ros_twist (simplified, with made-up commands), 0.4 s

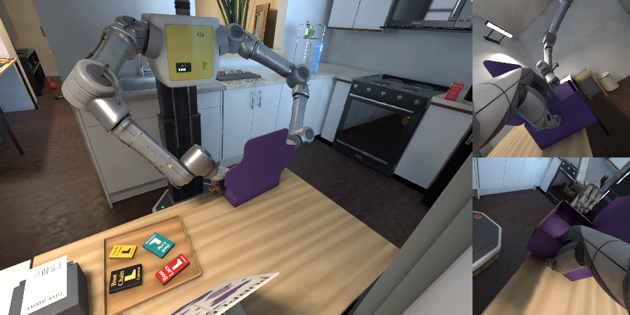R 537 -85 826, -2 1 -100, -13 99 1, 3, tips 19 53 132, 25 72 135, 6 72 135, -12 71 131. L 518 159 880, 5 -68 -73, -4 73 -68, 42, tips 14 -22 134, 24 -81 135, 6 -78 135, -12 -81 131. Base. Camera 1098 -417 1397, -69 49 -53, 55 83 5

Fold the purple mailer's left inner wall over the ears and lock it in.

right_twist: {linear: {x: 0.000, y: 0.000, z: 0.000}, angular: {x: 0.00, y: 0.00, z: 0.00}}
right_gripper: {position: 0.000}
right_thumb: {thumb_x: 0.000, thumb_y: 0.000, thumb_z: 0.000}
right_index: {index_x: 0.000, index_y: 0.000, index_z: 0.000}
right_middle: {middle_x: 0.000, middle_y: 0.000, middle_z: 0.000}
right_ring: {ring_x: 0.000, ring_y: 0.000, ring_z: 0.000}
left_twist: {linear: {x: -0.001, y: -0.022, z: -0.044}, angular: {x: 0.81, y: 0.06, z: 0.01}}
left_gripper: {position: 0.042}
left_thumb: {thumb_x: 0.000, thumb_y: 0.000, thumb_z: 0.000}
left_index: {index_x: 0.001, index_y: 0.004, index_z: 0.002}
left_middle: {middle_x: 0.000, middle_y: -0.002, middle_z: -0.001}
left_ring: {ring_x: 0.000, ring_y: 0.000, ring_z: 0.000}
cmd_vel: {linear: {x: 0.000, y: 0.000}, angular: {z: 0.000}}
